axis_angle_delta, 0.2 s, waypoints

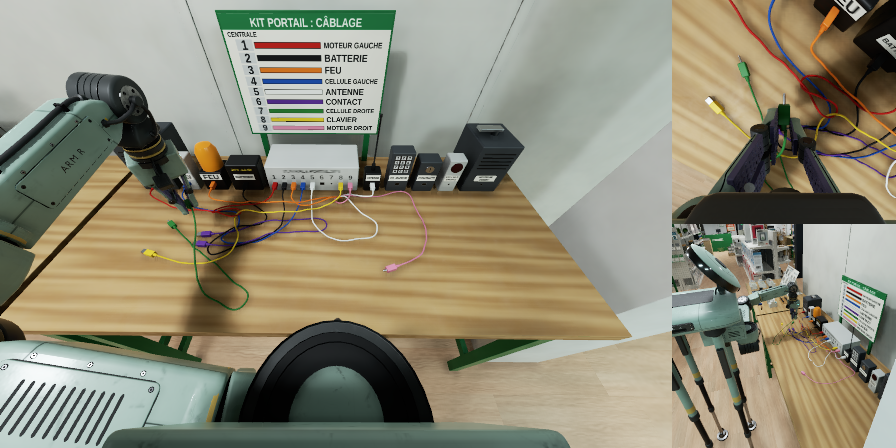R 626 368 115, 7 5 -100, 56 -83 0, 14. Base. Head 0 50. Camera 233 0 505, 64 0 -77, 0 -100 0

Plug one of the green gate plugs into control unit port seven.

position: 1.2 -5.1 0.0; rotation: -0.04 0.00 -1.00 5.0; gripper: 0.0
base: 0.0 0.0 0.0
